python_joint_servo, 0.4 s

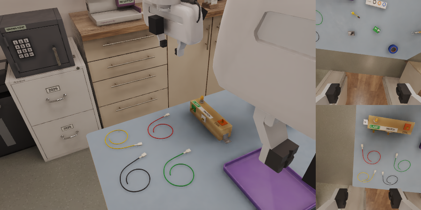R joints -33 -28 5 160 3 48 -30, 371 -527 247, 0 0 -100, 1 100 0, 58. L joints 42 21 -3 87 1 72 39, 577 -66 354, 0 0 -100, 0 100 0, 80. Camera 698 -65 473, -42 -69 -59, -84 54 -5
right.servo_j([-0.581, -0.486, 0.095, 2.793, 0.059, 0.836, -0.530])
right.gripper.move(0.058)
left.servo_j([0.729, 0.367, -0.048, 1.514, 0.018, 1.261, 0.679])
left.gripper.move(0.080)

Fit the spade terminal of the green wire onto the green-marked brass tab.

right.servo_j([-0.505, -0.274, 0.219, 2.857, 0.105, 0.564, -0.341])
right.gripper.move(0.031)
